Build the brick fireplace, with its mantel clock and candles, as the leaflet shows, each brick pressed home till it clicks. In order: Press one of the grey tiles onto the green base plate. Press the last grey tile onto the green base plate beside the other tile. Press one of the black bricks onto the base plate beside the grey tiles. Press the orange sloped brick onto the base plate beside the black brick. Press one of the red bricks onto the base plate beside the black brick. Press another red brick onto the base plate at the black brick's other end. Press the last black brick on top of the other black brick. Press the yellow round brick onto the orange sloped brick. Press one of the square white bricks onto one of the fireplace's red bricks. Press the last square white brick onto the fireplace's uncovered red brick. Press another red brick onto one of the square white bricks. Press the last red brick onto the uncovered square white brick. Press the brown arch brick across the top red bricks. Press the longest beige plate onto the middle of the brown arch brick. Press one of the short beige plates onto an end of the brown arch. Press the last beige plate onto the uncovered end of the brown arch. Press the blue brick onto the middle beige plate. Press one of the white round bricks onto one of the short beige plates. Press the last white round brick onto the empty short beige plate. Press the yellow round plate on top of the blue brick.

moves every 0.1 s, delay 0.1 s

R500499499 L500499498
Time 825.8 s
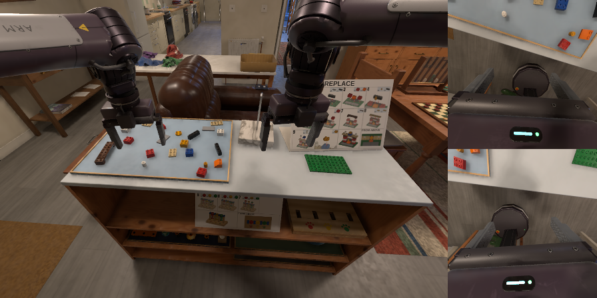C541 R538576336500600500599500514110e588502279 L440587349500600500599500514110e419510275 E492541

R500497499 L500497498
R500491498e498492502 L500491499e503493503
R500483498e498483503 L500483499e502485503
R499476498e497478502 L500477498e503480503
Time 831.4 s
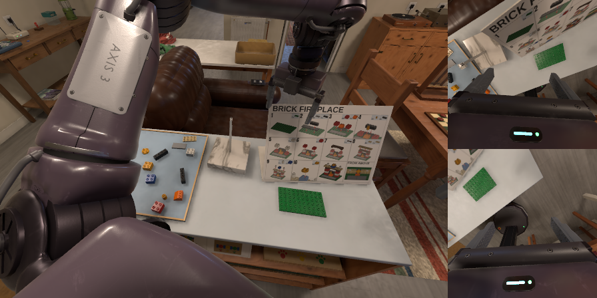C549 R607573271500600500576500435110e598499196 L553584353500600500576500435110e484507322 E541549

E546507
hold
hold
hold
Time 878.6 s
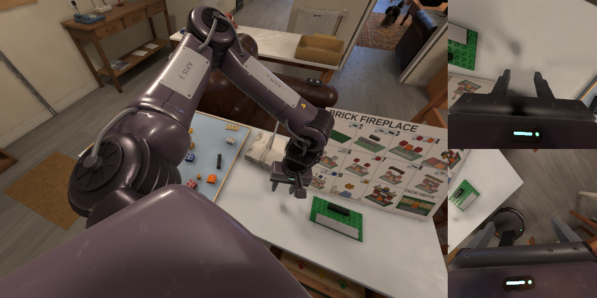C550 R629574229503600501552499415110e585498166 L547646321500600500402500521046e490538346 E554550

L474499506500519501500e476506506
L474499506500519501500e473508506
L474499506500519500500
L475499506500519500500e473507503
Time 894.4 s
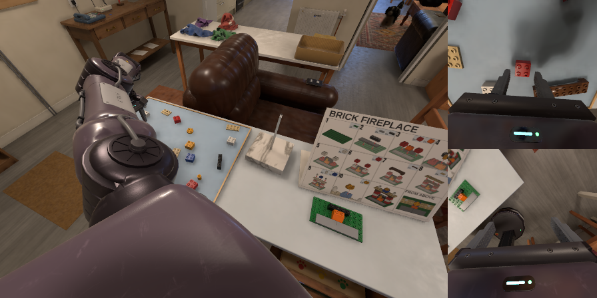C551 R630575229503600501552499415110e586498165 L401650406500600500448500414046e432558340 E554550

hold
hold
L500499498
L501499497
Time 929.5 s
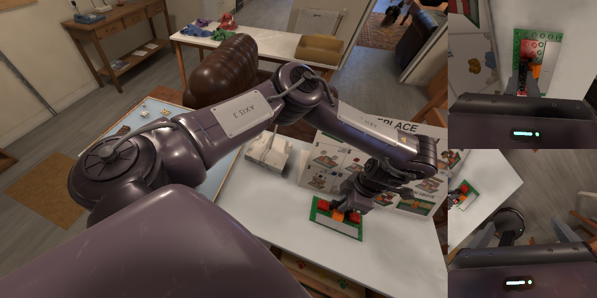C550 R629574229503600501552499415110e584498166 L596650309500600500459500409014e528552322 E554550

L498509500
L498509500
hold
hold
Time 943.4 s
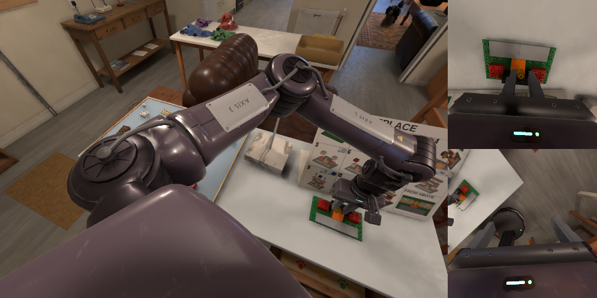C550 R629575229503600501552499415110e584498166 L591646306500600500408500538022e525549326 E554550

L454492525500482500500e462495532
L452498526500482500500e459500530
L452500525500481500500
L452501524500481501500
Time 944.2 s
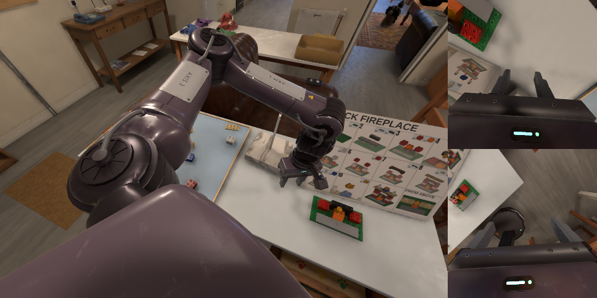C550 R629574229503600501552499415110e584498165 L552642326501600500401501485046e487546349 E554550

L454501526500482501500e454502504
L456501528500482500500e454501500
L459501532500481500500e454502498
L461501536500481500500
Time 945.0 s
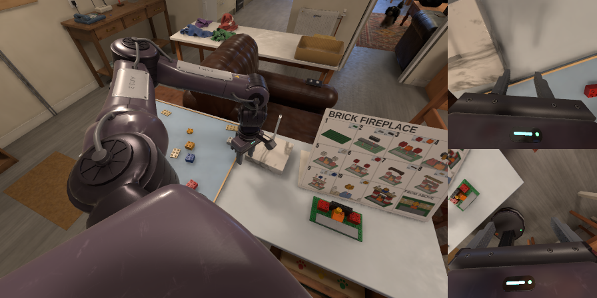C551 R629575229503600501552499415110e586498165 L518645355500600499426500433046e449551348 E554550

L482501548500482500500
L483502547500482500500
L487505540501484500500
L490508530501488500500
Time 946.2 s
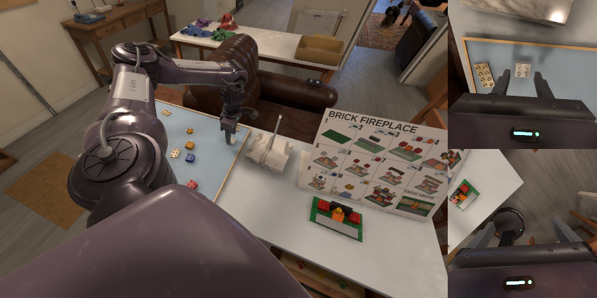C551 R629575229503600501552499415110e586498165 L506650386500600500459500409046e449553347 E554550

L500509498
L501510499
L500511499
L500509498
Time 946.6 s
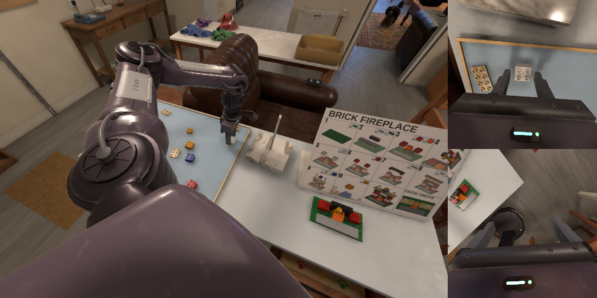C551 R629575229503600501552499415110e585498165 L506654386500600500459500409046e450553348 E554550

L500505498
L499502499
L499500499
hold
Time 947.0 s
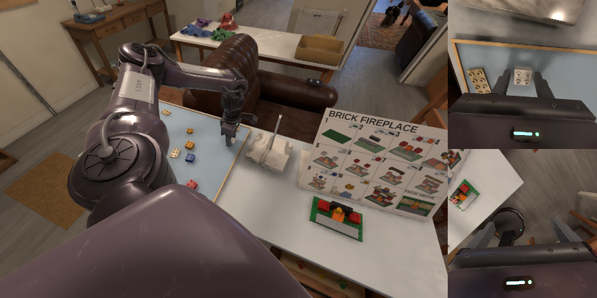C551 R629575229503600501552499415110e585498165 L506657386500600500459500409046e451553348 E554550

L500498499500500500460
L500499499500500500460
L500499498500500500460
L499499498
hold
L499499499500500500462
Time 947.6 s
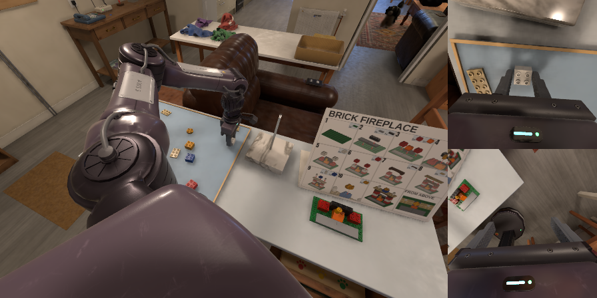C551 R629575229503600501552499415110e585498165 L506656386500600500459500409032e451554348 E554550

hold
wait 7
L501498498
hold
L501499498
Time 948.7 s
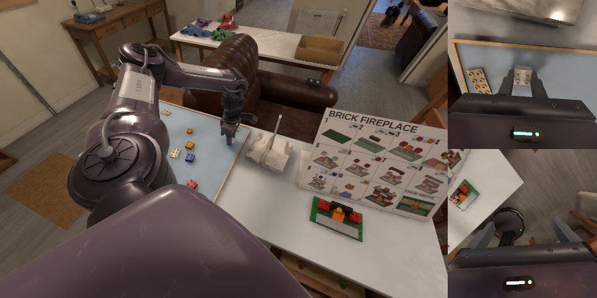C551 R629575229503600501552499415110e585498165 L507656386500600500459500409030e451554348 E554550

hold
hold
L502487494
L506477486
L513476473
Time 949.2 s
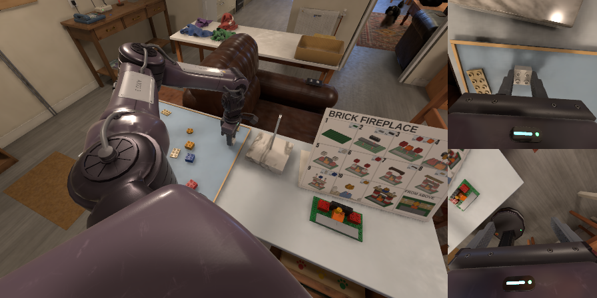C551 R629575229503600501552499415110e585498165 L507655385500600500459500409030e450553348 E554550

L519482461
L523488455
Re501501503 L525493453e514496503
L526496454
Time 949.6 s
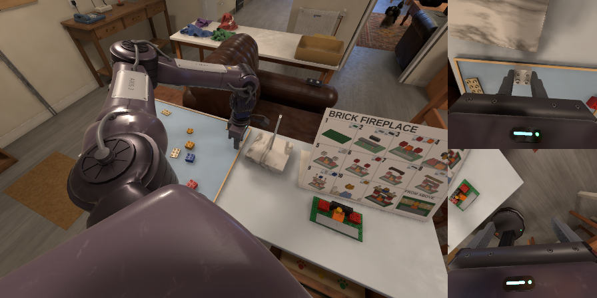C551 R629575229503600501552499415110e586498165 L515647370500600500459501409030e449552348 E554550

L528496456
L530497458
L534496460
L538496463e543495503
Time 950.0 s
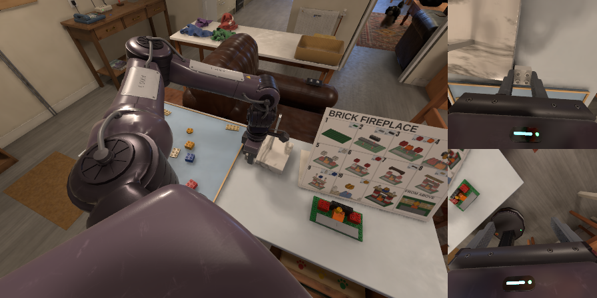C551 R629574230503600501552499415110e585498165 L528645351500600500460500409030e458550350 E554550

L540496466
L542496470
L543497472e553493492
L544496473e553490488
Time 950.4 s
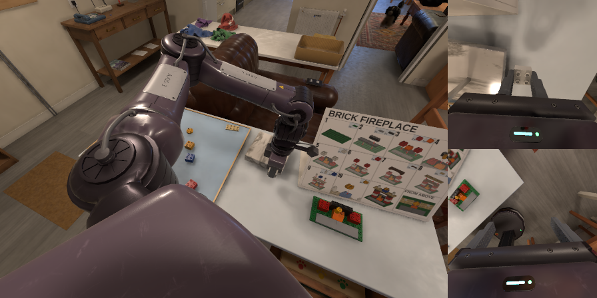C551 R629575229503600501552499415110e585498165 L545644337500600500460500409030e477550350 E554550

L544495474
L543496473e549497481
L544496473e550492476
L544496475e547495473
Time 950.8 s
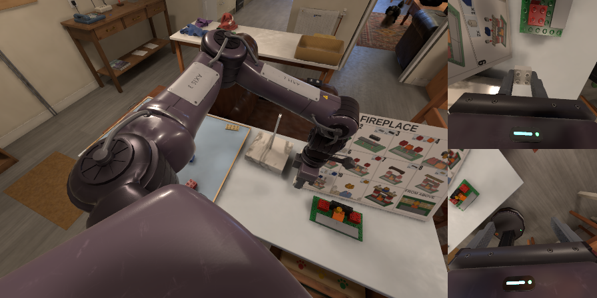C551 R629574229503600501552499415110e585498165 L565642325500600500459500409030e499546344 E554550

L543496474
L543496474
L543496474
L543497474
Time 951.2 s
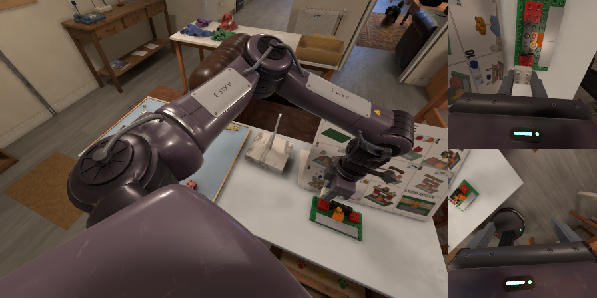C550 R629574229503600501552499415110e585498165 L585641314500600500459500409030e518545332 E554550

L541499475
L533503479
L524506485
L513506492500501499500
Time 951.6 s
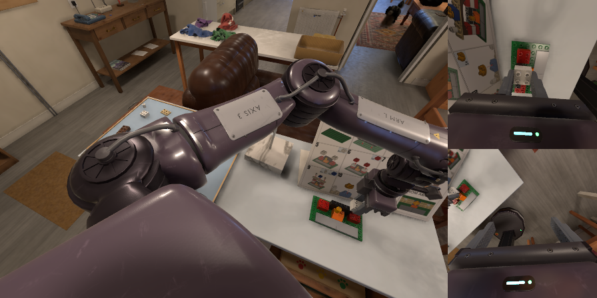C550 R629574229503600501552499415110e584498166 L603641304499600500459500409030e533549315 E554550

L504506498
L500504501
hold
hold
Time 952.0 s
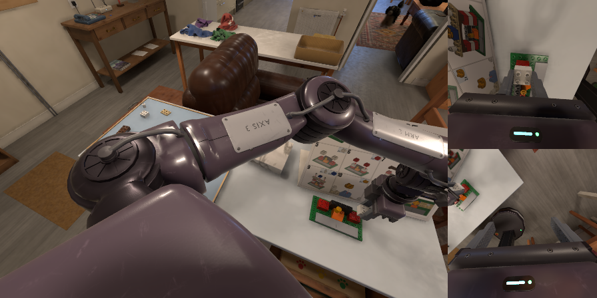C550 R629574230503600501552499415110e584498166 L607644302500600500459500409030e536551309 E554550

hold
hold
L497499500
L496499501
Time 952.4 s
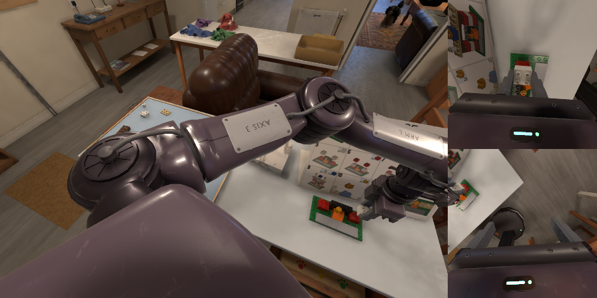C550 R629574230503600501552499415110e584498166 L608644301500600500459500409030e536551309 E554550

L496499501
hold
hold
L497506501500499500500
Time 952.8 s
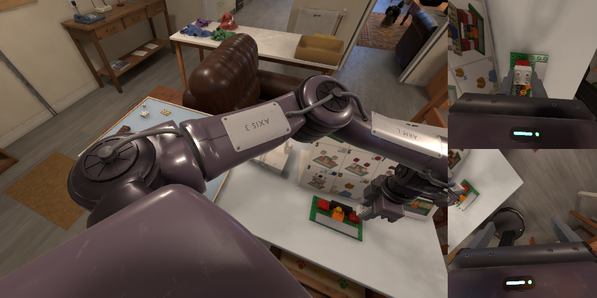C550 R629574230503600501552499415110e584498166 L607644301500600500459500409030e536551310 E554550

L495513502
L495513501
L496508501
L497505501
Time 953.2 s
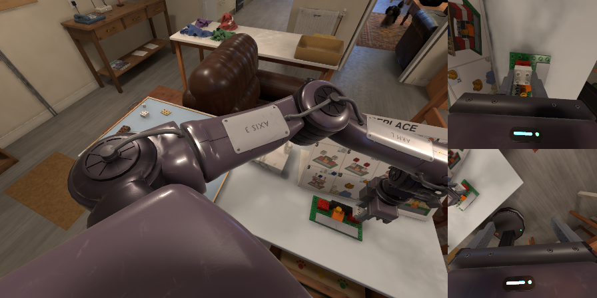C550 R629574230503600501552499415110e584498166 L606648302500600500459500409030e536554310 E554550

L498504500
L498503500
L498504500
L498507500
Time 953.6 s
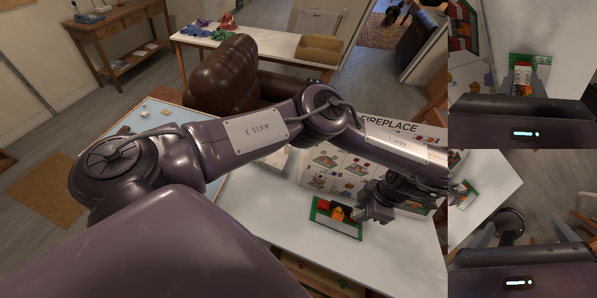C550 R629574230503600501552499415110e584498166 L606650302500600500459500409030e536555310 E554550

L498509500
L498509500
hold
hold
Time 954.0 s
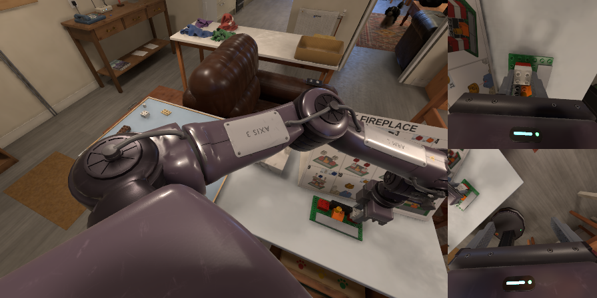C550 R629574230504600501552499415110e585498166 L607652303500600500459500409030e537556309 E554550

L498504500
L498501500500500500510e502499498
L498500500500500500507e502496497
Le502501497
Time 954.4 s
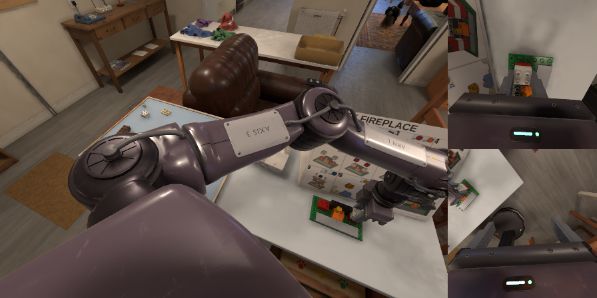C550 R629574230503600501552499415110e585498166 L607651302500600500460500409030e537556309 E554550

hold
hold
hold
hold
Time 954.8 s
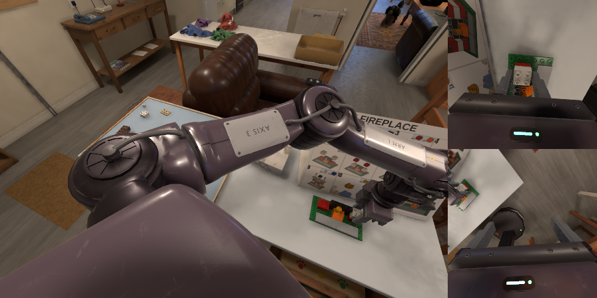C550 R629574230503600501552499415110e584498166 L606652302500600500459500409037e536556309 E554550

hold
L491488504500500500508
L482479510
L468481518
L457488524e469486542
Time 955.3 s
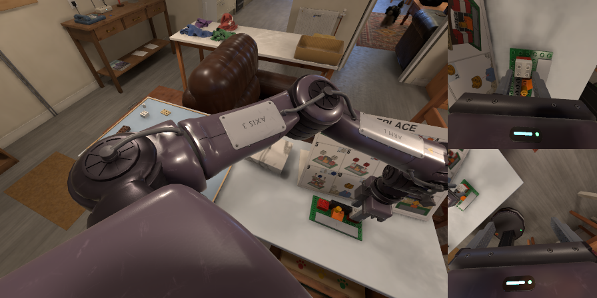C550 R629574230503600501552499415110e584498166 L603647304500600500459500409037e533552315 E554550

L452494528e464489541
L451498528500501500500e462492536
L451500528
L452499528
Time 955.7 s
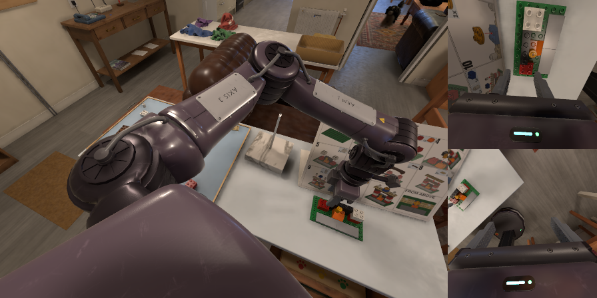C551 R629574229503600501552499415110e585498165 L584644315501600500459501409045e517546333 E554550

L452499528
L451500527
L451500528500501501500e457495517
L452500528
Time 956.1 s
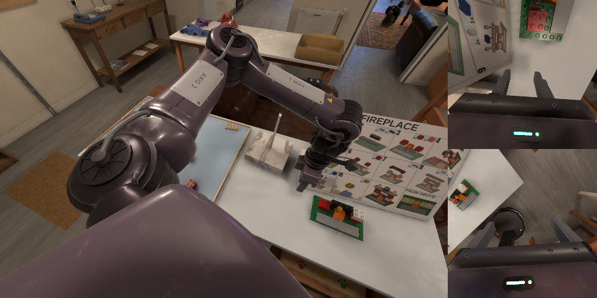C550 R629573229503600501552499415110e584498165 L562643327501600500459501409045e496544345 E554550

L453500528
L452500528
L452500528500501500500
L453500528
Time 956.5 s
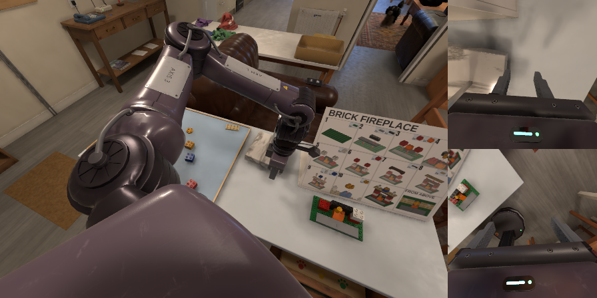C551 R629574229503600501552499415110e585498165 L542644340500600500458500409045e475544350 E554550

L453499528e454502497
L453499528e456503494
L454499529
L454500529
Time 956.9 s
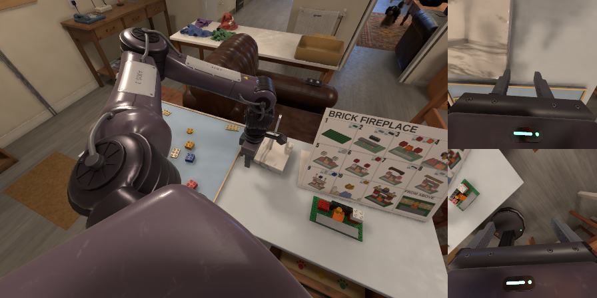C551 R629575229503600501552499415110e585499165 L521645352501600500457500410045e453547348 E554550

L454500529500501501500
L454499530
L454499529
L454500529
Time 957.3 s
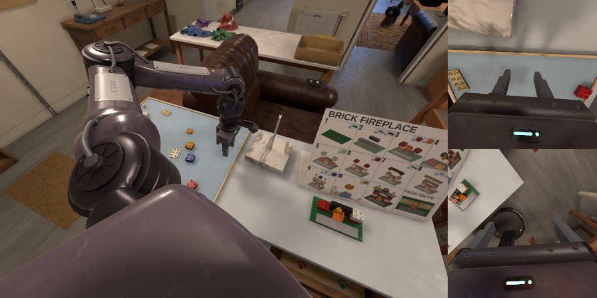C551 R629575229503600501552499415110e586499165 L501645366500600500456500410045e435552342 E554550

L454499529e478511486
L454499529501501500500
L454499529
L454499529
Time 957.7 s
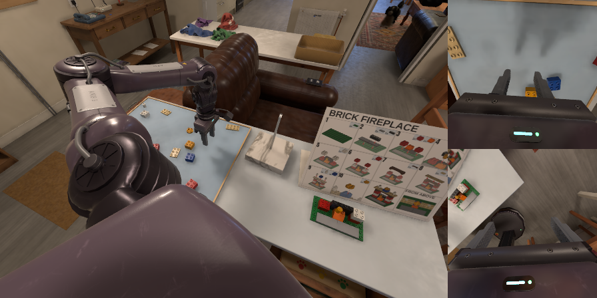C551 R629574230503600501552499415110e586498166 L480644379500600500456500410045e425555335 E554550

L455499528
L455499528
L454499529
L454499529500501500500
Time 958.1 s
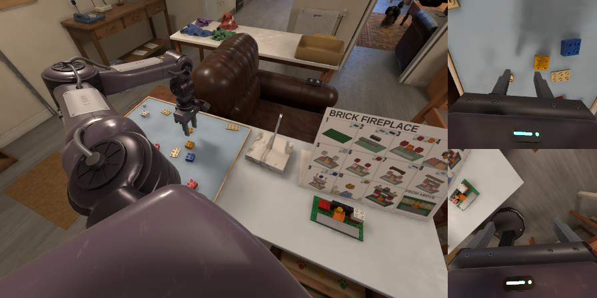C551 R630574230503600501552499415110e586498166 L460644392500600500455500411045e421556332 E554550

L455499529
L455499529
L455500529
L456501527
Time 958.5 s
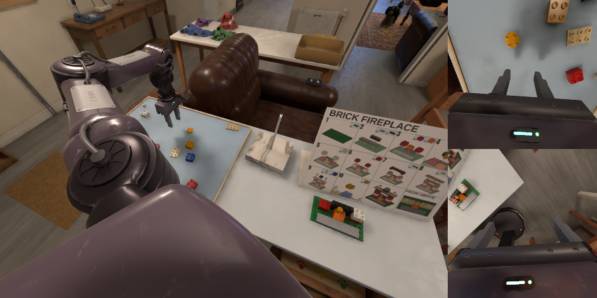C551 R630574229504600501552499415110e586498165 L440645405501600499454500411045e426554336 E554550

L462504523
L470506519e544513519
L483507512501501501500e530515511
L493505504e514512504
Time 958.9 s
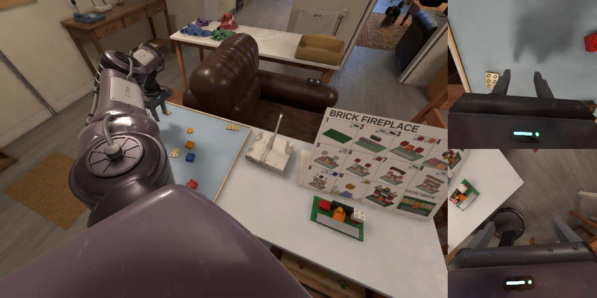C551 R630574229504600501552499415110e586498165 L423647415501600499454500411045e443557345 E554550

L497504499e505507501
hold
hold
hold
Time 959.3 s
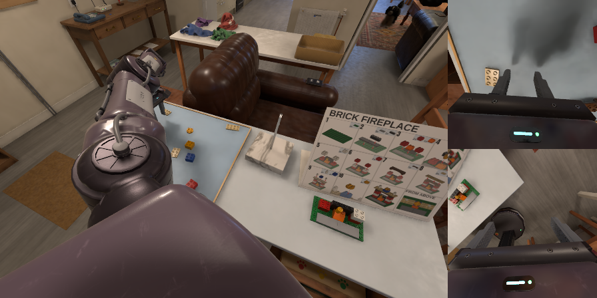C551 R630574229503600501552499415110e586498165 L421649417500600500454500411045e446560346 E554550

hold
hold
L501499497
L502498496
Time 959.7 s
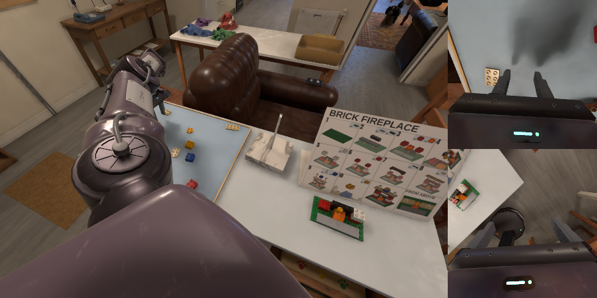C551 R630574229503600501552499415110e586498165 L421649417500600500454500411045e446560346 E554550

hold
hold
hold
B499503500
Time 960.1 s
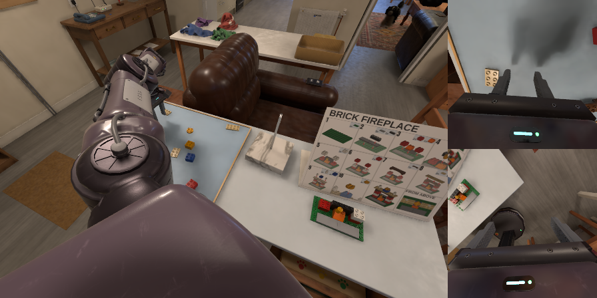C551 R630574229503600501552499415110e586498165 L422649417500600500454500411045e445559346 E554550

B495512501
B490525502
B487537502
B485542503
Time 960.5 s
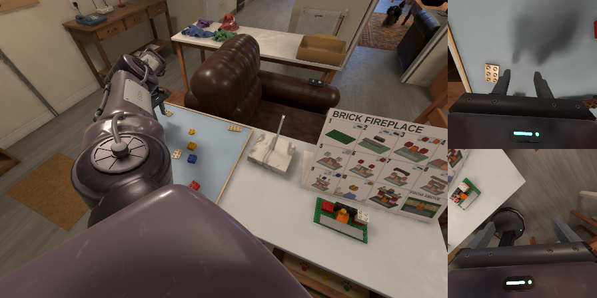C550 R629575230503600501552499415110e583498167 L420648417499600500454500411045e442559347 E554550

L497503501 B485541503
B487533503
B492521501
hold
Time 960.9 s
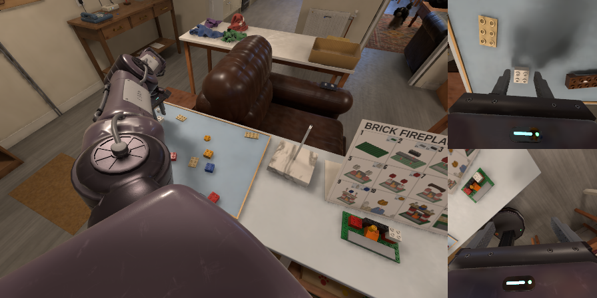C551 R630573229504600500552498415110e588498164 L422650416501600499454500411045e447559344 E554550

hold
hold
hold
R494497503500500499500
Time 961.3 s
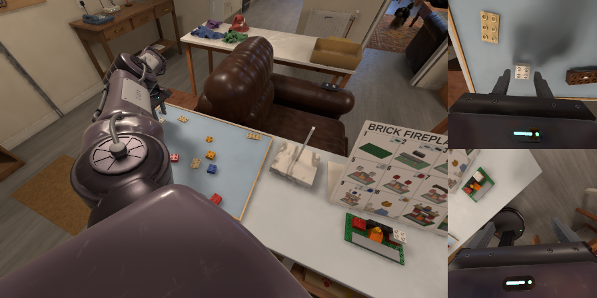C550 R630575229503600501552499414110e585499166 L422648417500600500454500411045e444559346 E554550

R494497502
hold
hold
hold
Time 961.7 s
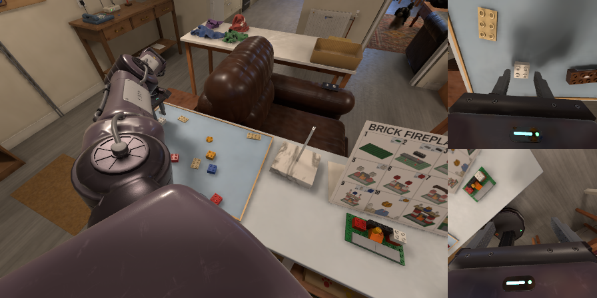C551 R629574229504600501552498414110e586498165 L422649416500600500454500411045e445559345 E554550

hold
L500501498
L499505499
L500507499
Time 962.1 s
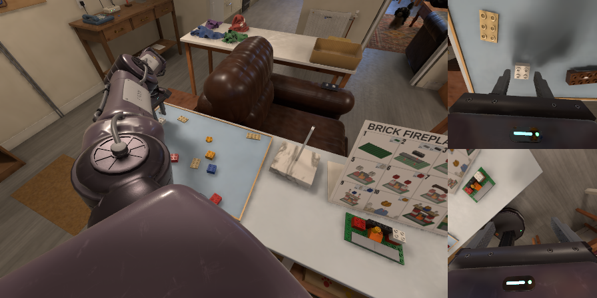C551 R630574229504600501552499414110e585498165 L422649417500600500454500411045e445559346 E554550

L500507498
L500506498
L500506498
L500505498
